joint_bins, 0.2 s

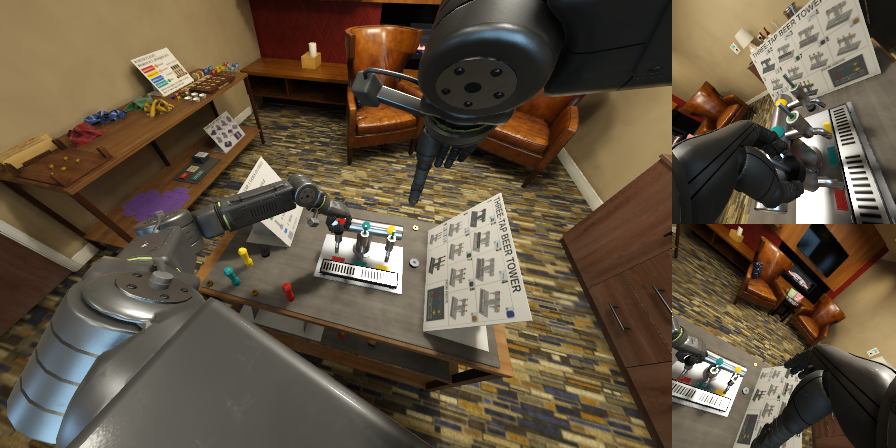R joints 149 9 -111 110 106 -67 94, 408 56 569, 0 0 -100, 100 0 0, 81, tips 13 -10 103, 18 89 104, 3 90 105, -11 90 102, -24 88 86. L joints 31 55 -44 98 70 -52 -16, 516 254 212, -1 0 -100, -73 68 0, 27, tips 14 -19 104, 20 -59 105, 4 -58 105, -8 -34 49, -18 -33 44. Torso joints 928. Base. Camera 121 40 773, 56 32 -77, 49 -87 0

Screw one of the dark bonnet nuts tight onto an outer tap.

128 128 128 128 128 128 128 255 128 128 128 128 128 128 128 128 128 128 128 128 128 128 128 134 125 126 118 150 121 89 37 127 129 129 128 128 129 128 127 129 128 128 128 128 128 128 128 128 128 128
